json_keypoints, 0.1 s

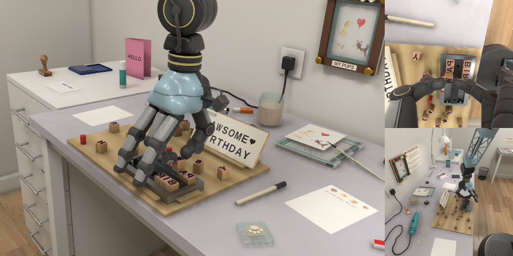R 535 -228 60, -2 0 -100, -100 4 2, 12, tips 0 -19 158, 30 111 167, 0 16 160, -30 111 168. Base. Camera 75 -712 399, 66 65 -38, 72 -70 5
{"arm": {"points": [537.6, -227.9, 180.4, 551.2, -228.2, 60.1, 518.9, -227.0, 60.8], "thumb": [0.0, -19.5, 158.3], "index": [30.3, 110.9, 167.2], "middle": [0.0, 16.2, 160.2], "ring": [-30.3, 110.9, 167.5]}, "base": [0.0, 0.0, 0.000]}

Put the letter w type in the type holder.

{"arm": {"points": [537.6, -228.0, 175.3, 545.1, -228.0, 55.1, 525.1, -227.2, 55.6], "thumb": [0.0, -17.4, 157.0], "index": [30.3, 110.6, 167.4], "middle": [0.0, 12.6, 159.1], "ring": [-30.3, 111.3, 167.0]}, "base": [0.1, 0.0, 0.000]}
